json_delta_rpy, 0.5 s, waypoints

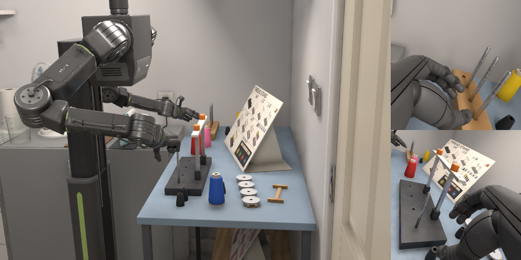R 247 -274 1035, -10 45 -89, 57 76 32, 40, tips 13 13 105, 20 65 106, 5 66 105, -8 34 55, -18 33 50. L 237 574 950, 86 21 -47, 23 -97 -1, 24, tips 13 -21 105, 20 -58 105, 5 -57 105, -8 -34 56, -18 -33 50. Base. Camera 522 -1547 1449, -14 96 -25, 99 13 -3

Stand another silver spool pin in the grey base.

{"right": {"position": {"x": 0.2, "y": 0.1, "z": -0.1}, "grip": 0.50, "thumb": {"thumb_x": 0.0, "thumb_y": -0.2, "thumb_z": 0.0}, "index": {"index_x": 0.0, "index_y": 0.1, "index_z": 0.0}, "ring": {"ring_x": 0.0, "ring_y": 0.1, "ring_z": -0.7}, "little": {"little_x": 0.2, "little_y": -0.1, "little_z": 0.0}}, "left": {"position": {"x": 38.6, "y": 14.4, "z": -21.7}, "rotation": {"roll": -0.8, "pitch": 0.2, "yaw": 1.5}, "thumb": {"thumb_x": 0.1, "thumb_y": 0.0, "thumb_z": -0.3}, "ring": {"ring_x": 0.0, "ring_y": 0.0, "ring_z": 0.1}, "little": {"little_x": 0.2, "little_y": -0.1, "little_z": 0.0}}, "base": {"forward": -0.2, "left": 0.0, "turn_left": 0.0}}
